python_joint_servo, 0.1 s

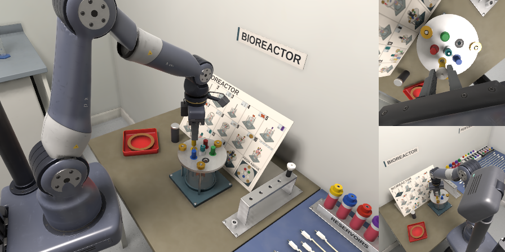R joints -10 26 95 0 59 32, 457 74 206, -1 0 -100, -37 -93 0, 25. Torso joints 577. Base. Camera 132 -557 772, 35 72 -60, 91 -42 2
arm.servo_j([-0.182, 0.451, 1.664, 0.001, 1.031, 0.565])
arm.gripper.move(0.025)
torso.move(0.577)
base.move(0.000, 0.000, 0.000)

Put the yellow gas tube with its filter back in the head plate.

arm.servo_j([-0.180, 0.473, 1.682, -0.002, 0.990, 0.565])
arm.gripper.move(0.019)
